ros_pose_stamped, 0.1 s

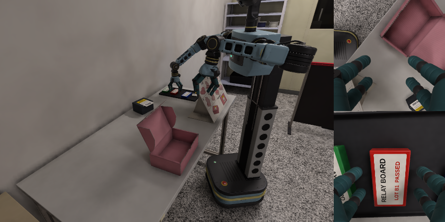R 444 -455 853, -1 0 -100, -80 60 1, 76, tips 18 -46 131, 19 46 131, -19 46 131, -19 -46 131. L 396 297 1146, 21 0 -98, 97 11 21, 52, tips 19 34 131, 19 -34 131, -19 -34 131, -19 34 131. Base. Camera 629 1121 1501, -5 -88 -48, -99 9 -5
right_pose: {position: {x: 0.4443, y: -0.4549, z: 0.8531}, orientation: {x: 0.447, y: -0.895, z: -0.002, w: 0.003}}
right_gripper: {position: 0.0760}
right_thumb: {thumb_x: 0.0184, thumb_y: -0.0462, thumb_z: 0.1310}
right_index: {index_x: 0.0186, index_y: 0.0460, index_z: 0.1307}
right_middle: {middle_x: -0.0186, middle_y: 0.0459, middle_z: 0.1307}
right_ring: {ring_x: -0.0186, ring_y: -0.0456, ring_z: 0.1315}
left_pose: {position: {x: 0.3957, y: 0.2970, z: 1.1456}, orientation: {x: 0.664, y: 0.741, z: 0.071, w: 0.077}}
left_gripper: {position: 0.0524}
left_thumb: {thumb_x: 0.0186, thumb_y: 0.0341, thumb_z: 0.1313}
left_index: {index_x: 0.0186, index_y: -0.0345, index_z: 0.1311}
left_middle: {middle_x: -0.0186, middle_y: -0.0343, middle_z: 0.1309}
left_ring: {ring_x: -0.0186, ring_y: 0.0340, ring_z: 0.1308}
base: {forward: 0.0000, left: 0.0000, turn_left: 0.000}

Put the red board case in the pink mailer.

right_pose: {position: {x: 0.4435, y: -0.4551, z: 0.8391}, orientation: {x: 0.446, y: -0.895, z: 0.000, w: 0.001}}
right_gripper: {position: 0.0756}
right_thumb: {thumb_x: 0.0184, thumb_y: -0.0456, thumb_z: 0.1308}
right_index: {index_x: 0.0186, index_y: 0.0461, index_z: 0.1306}
right_middle: {middle_x: -0.0186, middle_y: 0.0460, middle_z: 0.1307}
right_ring: {ring_x: -0.0186, ring_y: -0.0460, ring_z: 0.1315}
left_pose: {position: {x: 0.3954, y: 0.2971, z: 1.1456}, orientation: {x: 0.664, y: 0.741, z: 0.071, w: 0.077}}
left_gripper: {position: 0.0526}
left_thumb: {thumb_x: 0.0186, thumb_y: 0.0345, thumb_z: 0.1313}
left_index: {index_x: 0.0186, index_y: -0.0348, index_z: 0.1310}
left_ring: {ring_x: -0.0186, ring_y: 0.0346, ring_z: 0.1308}
